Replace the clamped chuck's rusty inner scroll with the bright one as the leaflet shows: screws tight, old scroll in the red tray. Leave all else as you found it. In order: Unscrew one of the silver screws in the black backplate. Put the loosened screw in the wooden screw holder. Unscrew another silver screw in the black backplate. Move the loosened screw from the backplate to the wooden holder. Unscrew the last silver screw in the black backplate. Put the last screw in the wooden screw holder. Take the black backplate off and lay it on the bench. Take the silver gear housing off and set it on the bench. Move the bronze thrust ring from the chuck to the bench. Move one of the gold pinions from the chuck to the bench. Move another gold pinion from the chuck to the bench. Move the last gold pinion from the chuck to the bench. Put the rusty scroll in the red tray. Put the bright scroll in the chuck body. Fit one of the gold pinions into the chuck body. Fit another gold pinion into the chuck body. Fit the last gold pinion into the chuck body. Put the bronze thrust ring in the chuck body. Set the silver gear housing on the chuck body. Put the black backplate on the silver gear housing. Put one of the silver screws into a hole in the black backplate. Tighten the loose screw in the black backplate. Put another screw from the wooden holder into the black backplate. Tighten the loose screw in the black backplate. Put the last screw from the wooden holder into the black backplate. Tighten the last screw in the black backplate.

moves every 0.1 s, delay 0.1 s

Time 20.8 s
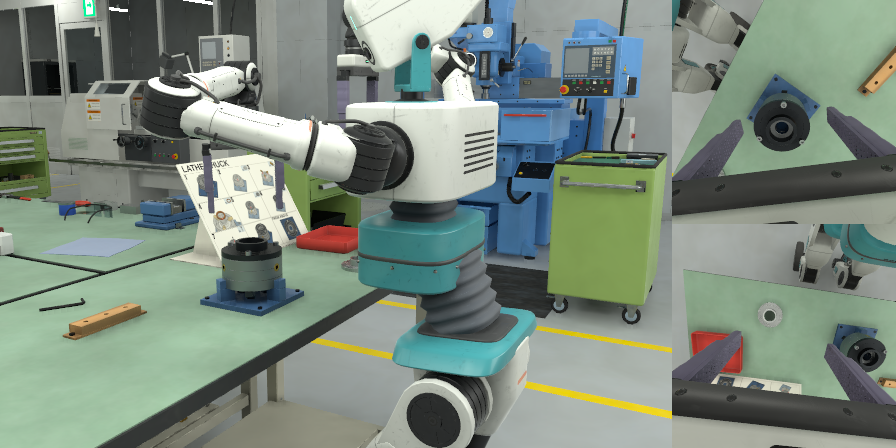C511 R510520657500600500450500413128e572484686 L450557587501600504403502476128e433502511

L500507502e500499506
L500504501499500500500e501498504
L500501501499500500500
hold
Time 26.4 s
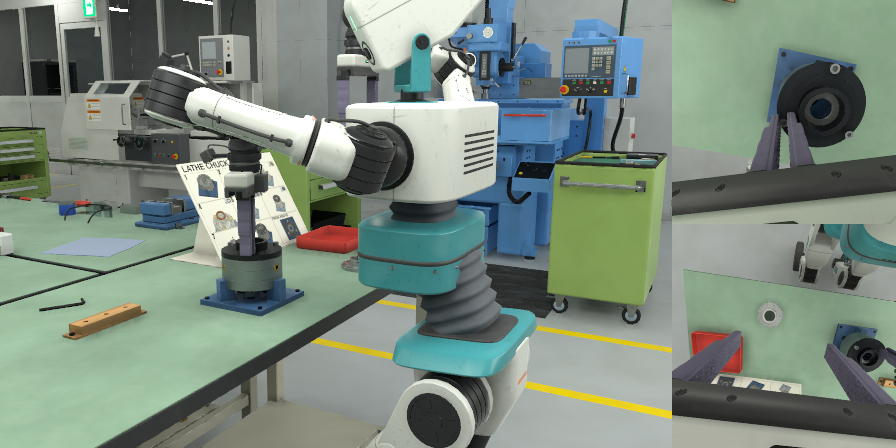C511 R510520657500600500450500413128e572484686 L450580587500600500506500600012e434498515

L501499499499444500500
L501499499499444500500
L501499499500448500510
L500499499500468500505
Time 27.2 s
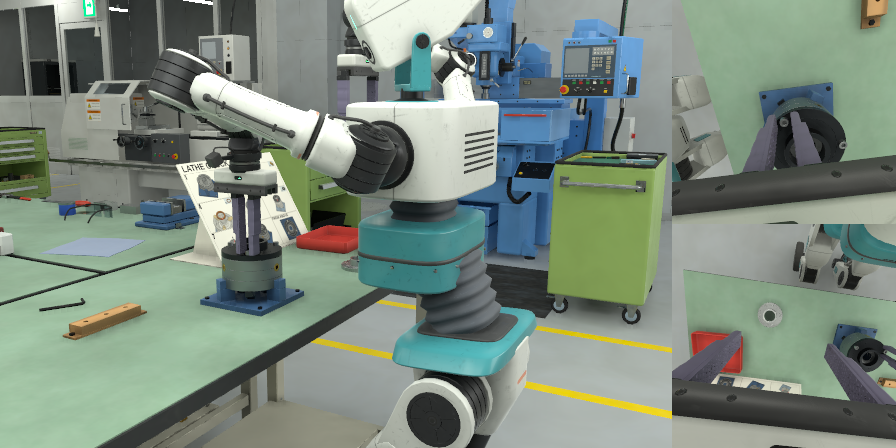C511 R510520657500600500450500413128e572484686 L451579587500600501412500548019e437492516

hold
hold
L500500500500525500500e500502501
L500500500500550500500
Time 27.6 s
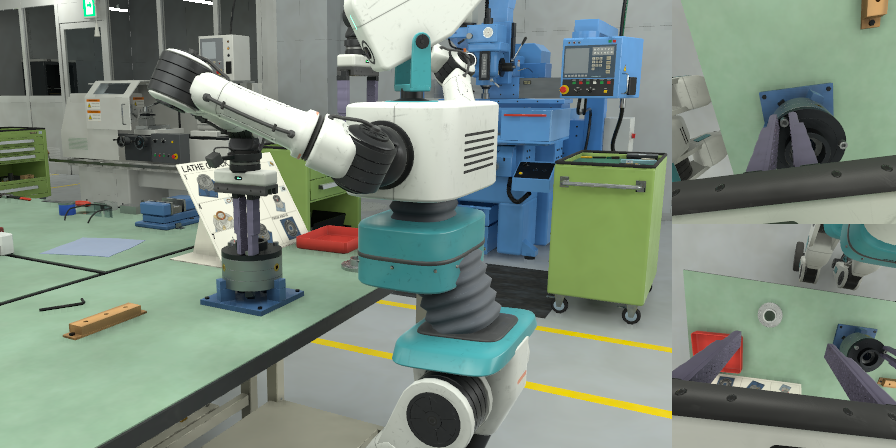C511 R510520657500600500450500413128e572484686 L451580587500600501414500552017e437492516

L500500500500559500500
L500500500500559500500
L500500500500559500500
L500501500500559500500e497508501
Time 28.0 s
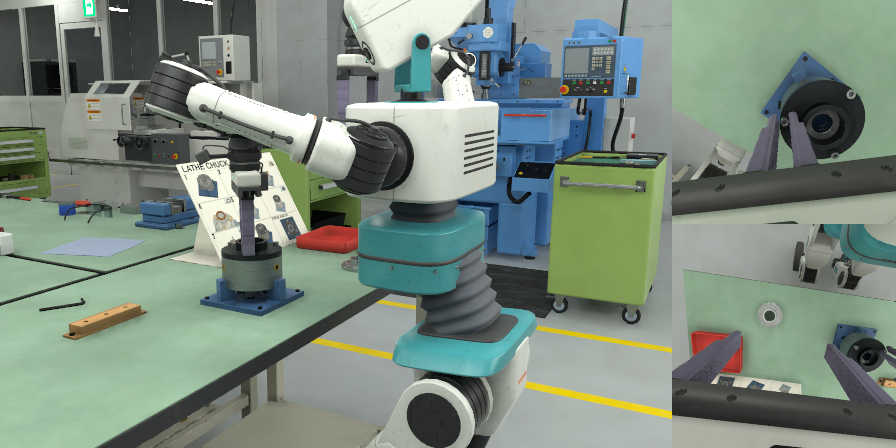C511 R510520657500600500450500413128e572484686 L451580587501600500485500599017e435496515

L500501500500559500500
L500500500500560500500
L500500500500560500500
L500500500500559500500e498507500
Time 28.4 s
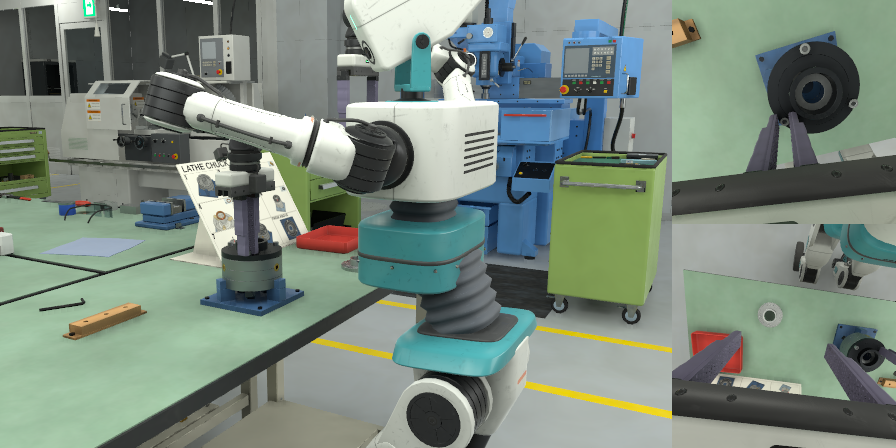C511 R510520657500600500450500413128e572484686 L451580587500600500568500573017e434500515

L500500500500559500500
L500500501500559500500
L500501500500559500500e499505501
L500500500500559500500
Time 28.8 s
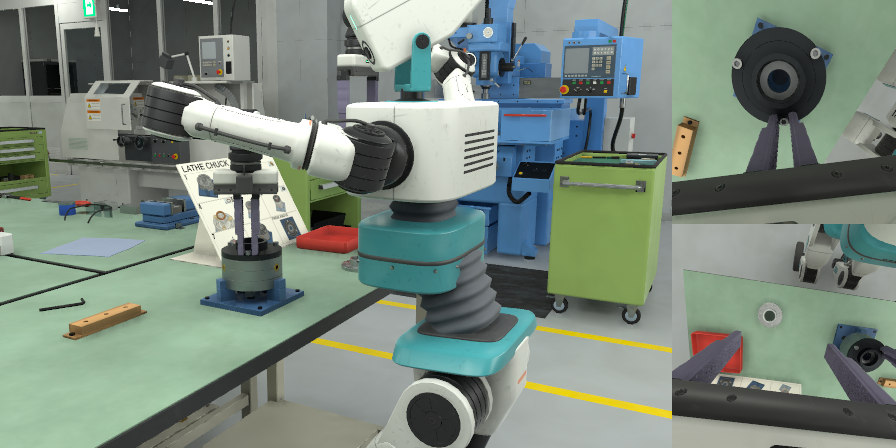C511 R510520657500600500450500413128e572484686 L451580587500600499600500493017e433504515

L500500500500559500500
L500500500500559499500
L500500500500560499500
L500501500500560500500e499504499
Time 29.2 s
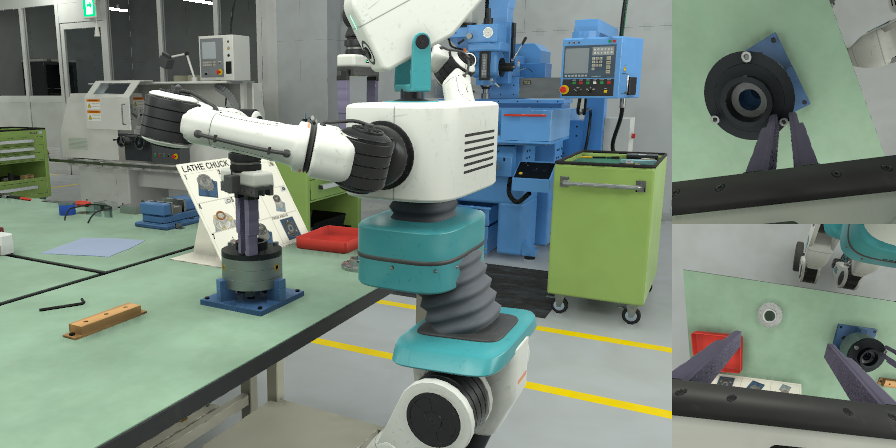C511 R510520657500600500450500413128e572484686 L451580587500600500557500418017e432506515

L500500500500559500500
L500500500500559500500
L500501500500559500500
L500500500500555500483e500503502
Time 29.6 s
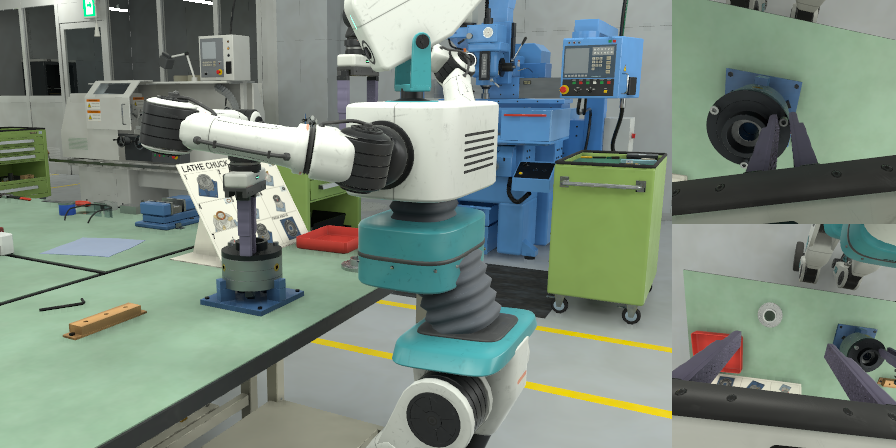C511 R510520657500600500450500413128e572484686 L451580587500600500471500404017e431509514

L500500501500535500500
hold
L501500500
hold
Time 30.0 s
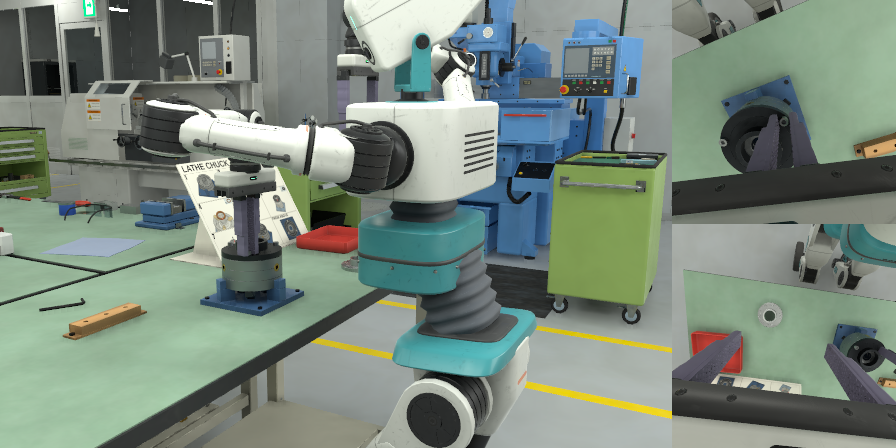C511 R510520657500600500450500413128e572484686 L451580588500600501434500425012e431510515

hold
L500500500500496500500
L500500500500476500500
L500500499500453500500
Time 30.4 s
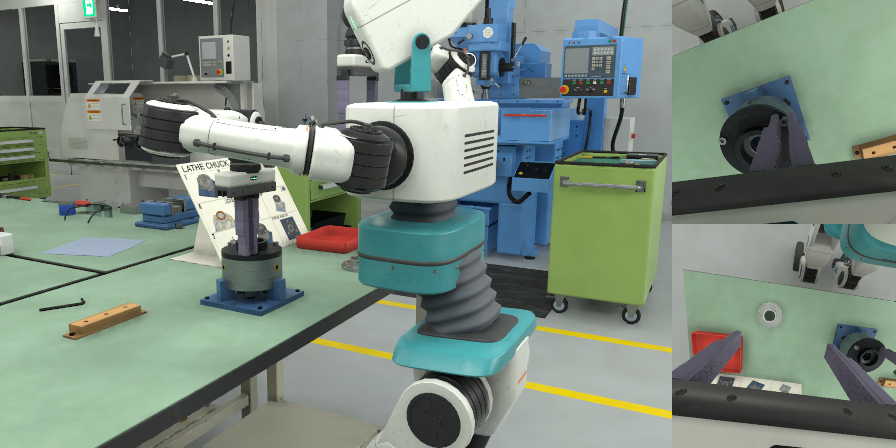C511 R510520657500600500450500413128e572484686 L451580588500600501440500420012e431510515

L501500499500443500500
L501500500500441500500e501493500
L501500500500440500500
L501500500500440500500
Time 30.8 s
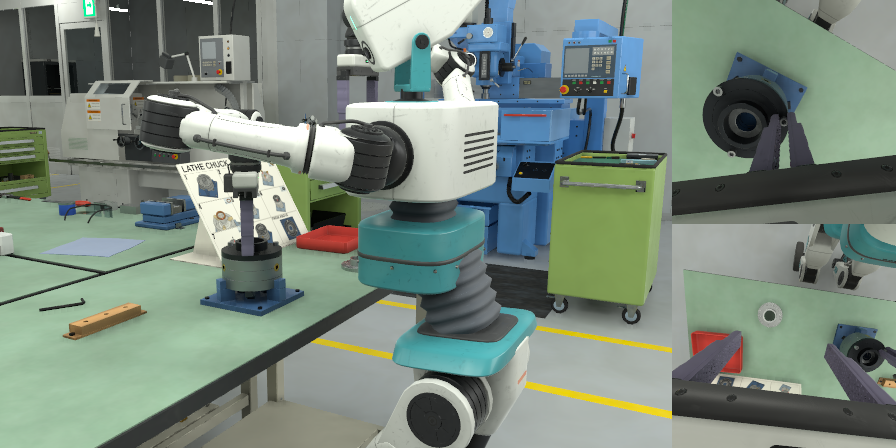C511 R510520657500600500450500413128e572484686 L451580587499600500521500402012e432508515

L501500500500441500500e502491501
L501500500500441500500
L501500500500441500500
L500500500500441500500
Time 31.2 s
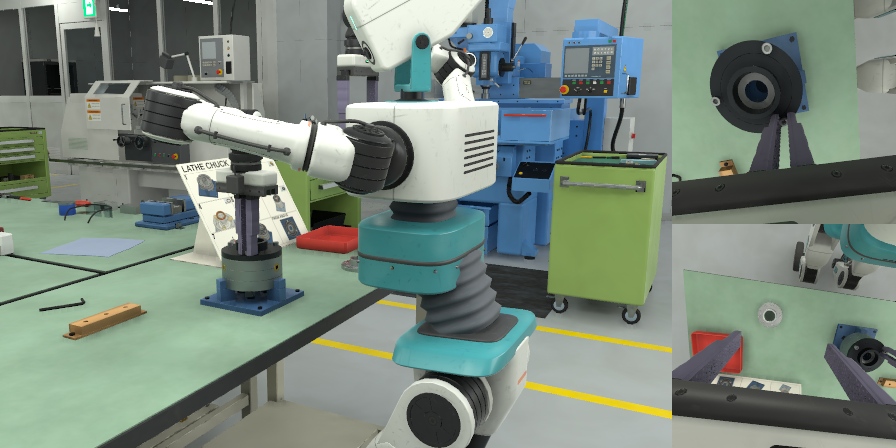C511 R510520657500600500450500413128e572484686 L451580587499600500589500455012e432505515

L500500500500441500500e502492500
L500500500500441500500
L500500500500440500500
L500500500500440500500
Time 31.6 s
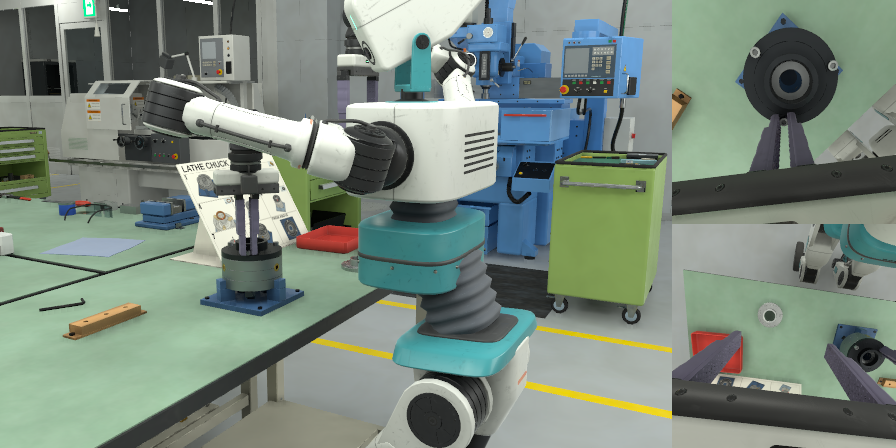C511 R510520657500600500450500413128e572484686 L451580587500600499591500541012e433502516

L500500500500441500500e503490500
L500500500500441500500
L500500500500441501500
L500500500500441501500
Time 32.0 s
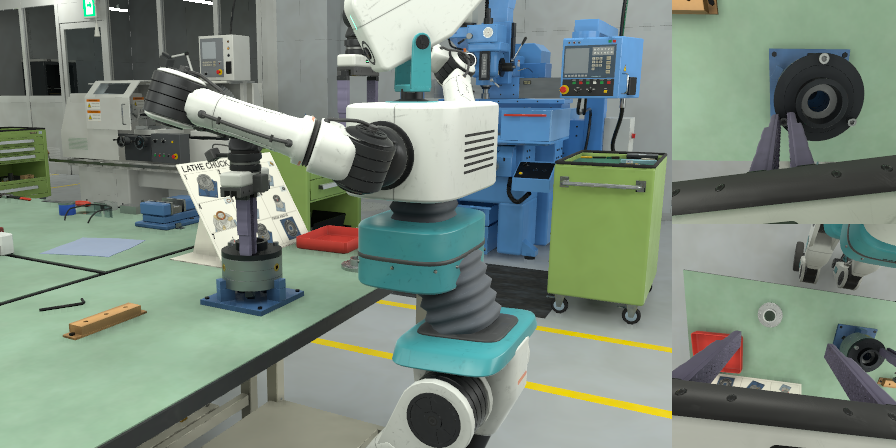C511 R510520657500600500450500413128e572484686 L451580587501600500513500599012e434498516

L500500500500441500500e504489501
L500500500500440500500
L500500500500440500500
L500500500500445500510
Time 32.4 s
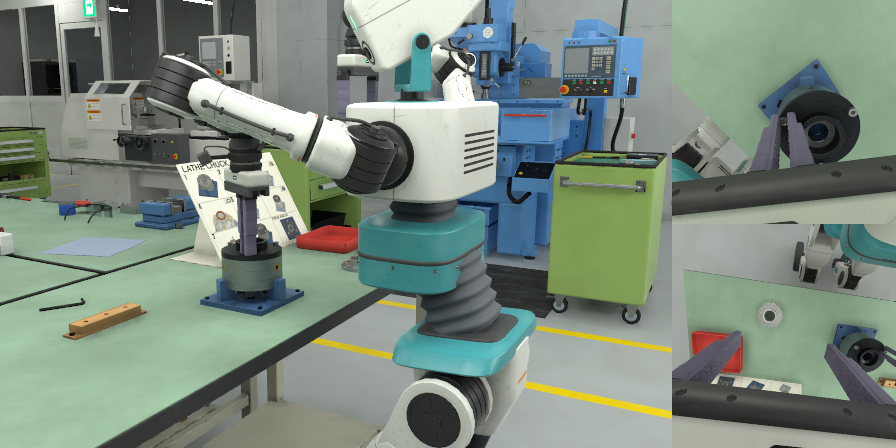C511 R510520657500600500450500413128e572484686 L451580588500600500439500579012e436494516

L500500499500466500505
L500499499500488500500
hold
hold
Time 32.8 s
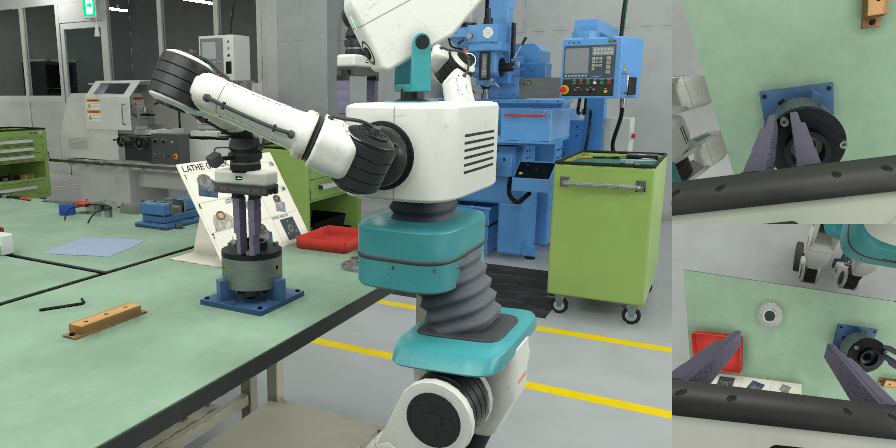C511 R510520657500600500450500413128e572484686 L451580587500600501412500547017e437492516

L500500501
hold
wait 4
L500500500500525500500
L500500500500550500500e497507500
